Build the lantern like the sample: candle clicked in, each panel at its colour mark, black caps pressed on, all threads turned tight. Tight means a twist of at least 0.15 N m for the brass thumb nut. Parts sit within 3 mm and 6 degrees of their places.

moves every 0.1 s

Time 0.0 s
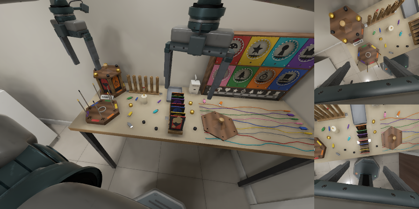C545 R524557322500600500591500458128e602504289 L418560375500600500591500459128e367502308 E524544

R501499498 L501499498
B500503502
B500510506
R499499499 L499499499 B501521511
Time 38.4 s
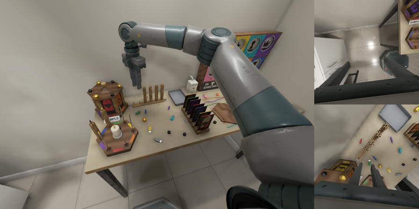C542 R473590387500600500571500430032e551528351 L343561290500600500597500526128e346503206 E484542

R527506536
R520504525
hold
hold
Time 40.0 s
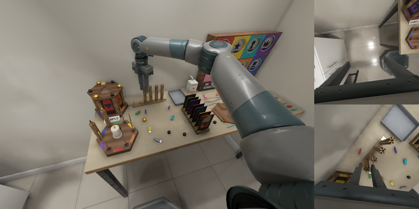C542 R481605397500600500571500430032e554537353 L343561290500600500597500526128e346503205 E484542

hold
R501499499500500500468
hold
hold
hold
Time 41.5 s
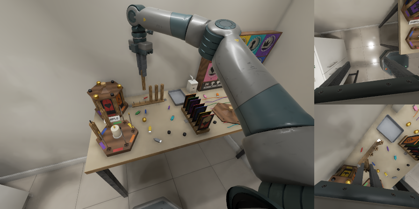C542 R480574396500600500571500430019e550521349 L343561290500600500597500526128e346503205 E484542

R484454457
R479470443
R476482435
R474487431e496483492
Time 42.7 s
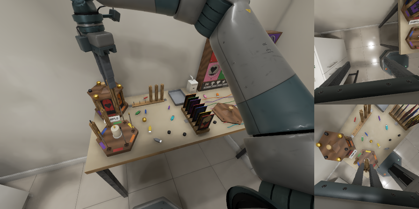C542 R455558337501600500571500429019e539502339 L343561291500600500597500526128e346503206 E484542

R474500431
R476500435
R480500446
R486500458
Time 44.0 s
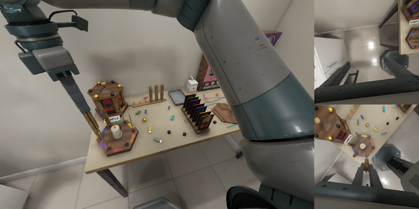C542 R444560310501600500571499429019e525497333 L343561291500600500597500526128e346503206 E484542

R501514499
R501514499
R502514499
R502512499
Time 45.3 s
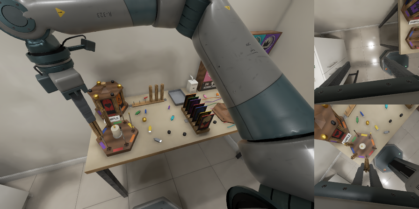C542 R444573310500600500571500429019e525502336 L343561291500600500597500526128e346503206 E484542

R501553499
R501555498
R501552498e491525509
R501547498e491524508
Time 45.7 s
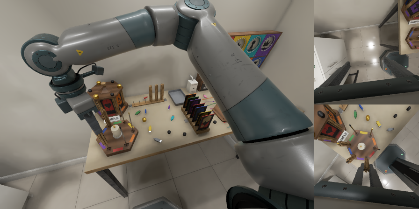C542 R444590310500600500571500429019e523511340 L343561291500600500597500526128e346503206 E484542

R501537498
R501528498
R501519498
R501513498
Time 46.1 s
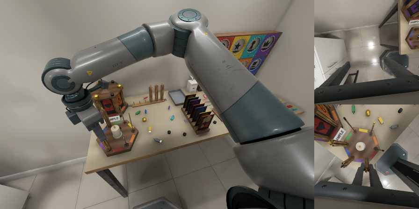C542 R444601310500600500571500429019e521517342 L343561291500600500597500526128e346503206 E484542

hold
hold
hold
R501501498500500500513
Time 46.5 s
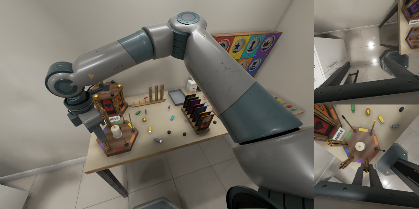C542 R444602310500600500571500429019e521518342 L343561291500600500597500526128e346503206 E484542

hold
hold
hold
R501496500
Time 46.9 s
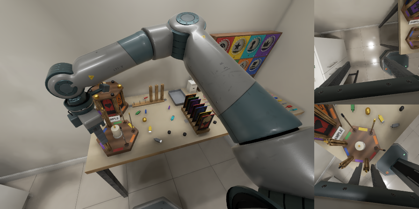C542 R444603310500600500571500429032e521518342 L343561291500600500597500526128e346503206 E484542

R501485500
R501470500
R502453500
R504443503
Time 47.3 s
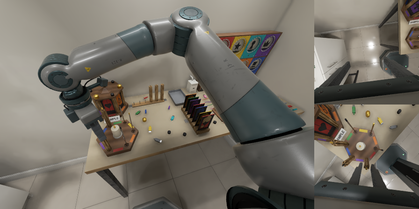C542 R444596310500600500571500429032e522514341 L343561291500600500597500526128e346503206 E484542

R510447516
R517458531
R525476546e534497508
R529491555e538505512
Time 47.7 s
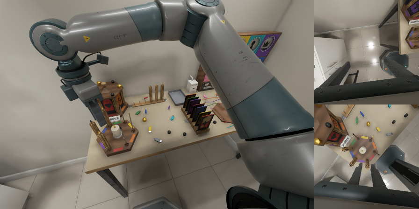C542 R448581318500600500571500429032e530509341 L343561291500600500597500526128e346503206 E484542

R532502560
R532506561
R533508561
R533508561
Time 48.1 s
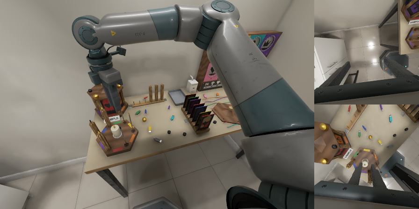C542 R458582337499600500571500429032e543513345 L343561291500600500597500526128e346503206 E484542

R533508561
R532508561
R533508561
R533509562501499500500e522514506
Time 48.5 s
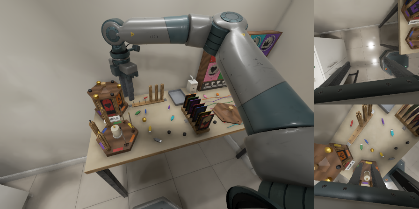C542 R468585357500600499571500429032e553519348 L343561291500600500597500526128e346503206 E484542

R533508562
R533508562
R533508562
R532508561
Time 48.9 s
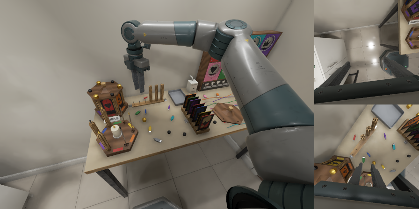C542 R478588377499600499571500430032e559523350 L343561291500600500597500526128e346503206 E484542

R531508558
R529507554
R524505544
R519504534
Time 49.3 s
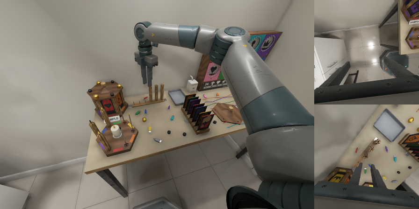C542 R487590394499600499571500430032e561527351 L343561290500600500597500526128e346503205 E484542

R512502521
hold
hold
R502499500
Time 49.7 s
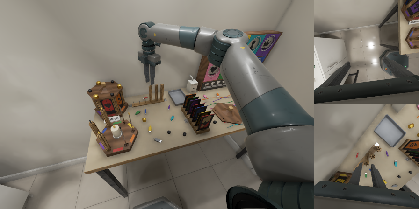C542 R490591400500600500571500430032e561529351 L343561290500600500597500526128e346503205 E484542

hold
hold
R502506499
R501514499
R502524499
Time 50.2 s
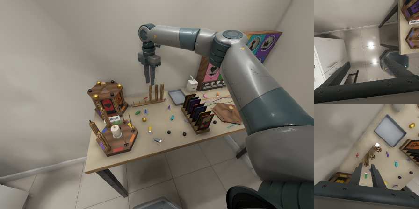C542 R490594400500600500571500430032e561529351 L343561290500600500597500526128e346503206 E484542

R502529500
R502528500
R501522499
R501516499
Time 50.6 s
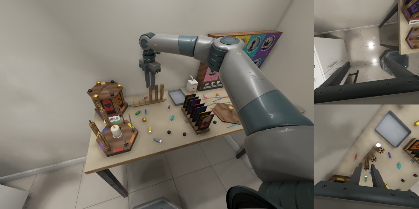C542 R490602400500600500571500430032e562534352 L343561290500600500597500526128e346503205 E484542

R501510499
R501506499500500500500
hold
hold
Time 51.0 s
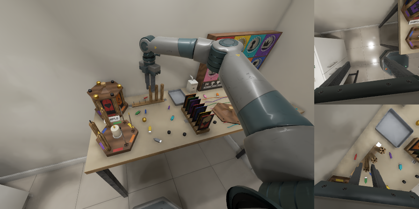C542 R490605400500600500571500430032e562536352 L343561290500600500597500526128e346503205 E484542

R501499499500500500468
hold
hold
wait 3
R501485500
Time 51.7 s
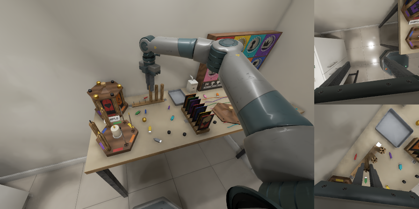C542 R490604400500600500571500430019e562536352 L343561290500600500597500526128e346503205 E484542

R501469500e494483497
R501450499e493472494
R501438499
R502431499
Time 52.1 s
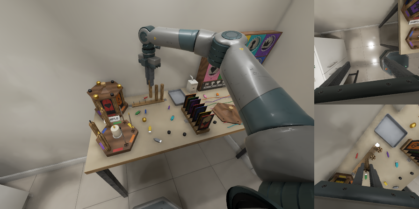C542 R490592400500600500571500430019e561528351 L343561290500600500597500526128e346503205 E484542

R501429497
R498432489
R495438477
R490453460
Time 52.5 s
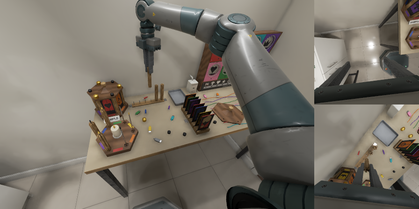C542 R489571397500600500571500430019e558518348 L343561290500600500597500526128e346503205 E484542

R486469446
R483482437
R481488433e504483493
R481491431
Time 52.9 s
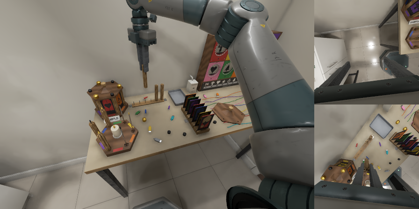C542 R484562380500600501571501430019e560511345 L343561290500600500597500526128e346503206 E484542

R481491430
R481492429
R481492429
R481493429499501500500e486483491
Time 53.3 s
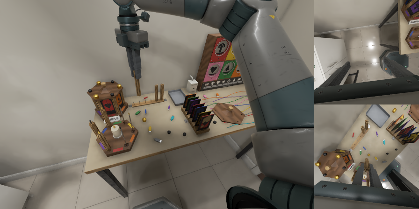C542 R477560358500600501571501430019e560506343 L343561291500600500597500526128e346503206 E484542

R480493429e483482490
R480495429e480481489
R480497430e477482489
R481498433e476483489
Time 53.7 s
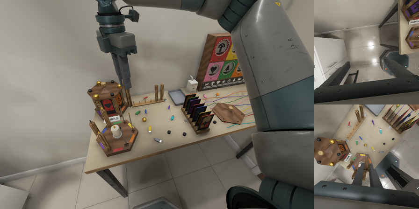C542 R469558336500600501571500429019e554499339 L343561291500600500597500526128e346503206 E484542

R483499437e475485489
R486500447e478488490
R490500459
R494500475
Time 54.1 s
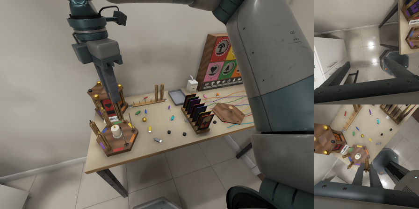C542 R464558319500600501571500429019e547494336 L343561291500600500597500526128e346503206 E484542

hold
hold
R501499498
hold
hold
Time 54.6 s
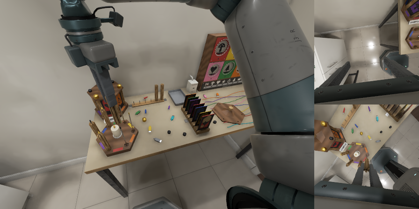C542 R463558315500600500571500429019e546493335 L343561291500600500597500526128e346503206 E484542

R501505499
R501510499
R501514499
R501513499
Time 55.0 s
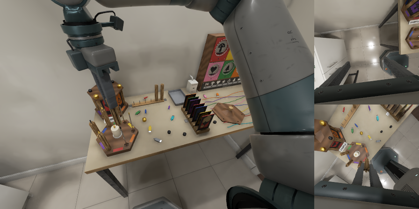C542 R463561315500600500571500429019e545494336 L343561291500600500597500526128e346503206 E484542

R502514499
R502514499
R501512499
R501509499
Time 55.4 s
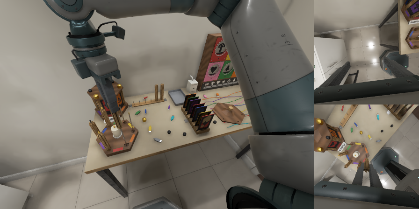C542 R463565315500600500571500429019e545497337 L343561291500600500597500526128e346503206 E484542

hold
R501503499
hold
hold
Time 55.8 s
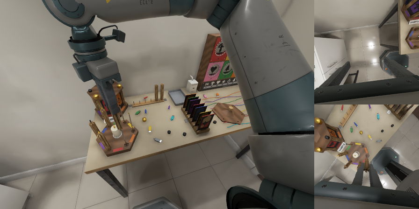C542 R463567315500600500571500429019e545497337 L343561291500600500597500526128e346503206 E484542

hold
R501511499
R501523499
R501537499e496517510
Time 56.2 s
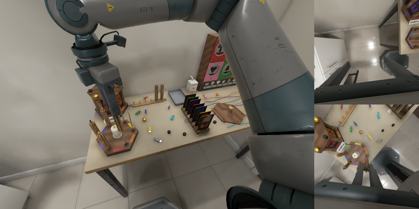C542 R463571316500600500571500429019e544499338 L343561291500600500597500526128e346503206 E484542

R501546499e494521511
R501552499e493525513
R501554498e491527513
R501552498e491527512
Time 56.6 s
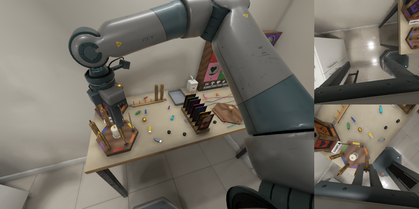C542 R463588315500600500571500429019e542506342 L343561291500600500597500526128e346503206 E484542

R501547498
R501538498
R501528498
R501519498
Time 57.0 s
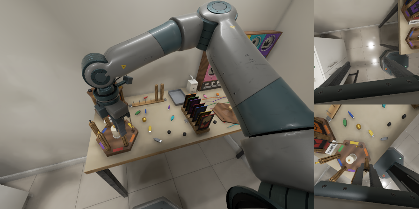C542 R463600315500600500571500429019e540512345 L343561291500600500597500526128e346503206 E484542

R501512498
R501507498
hold
hold
hold
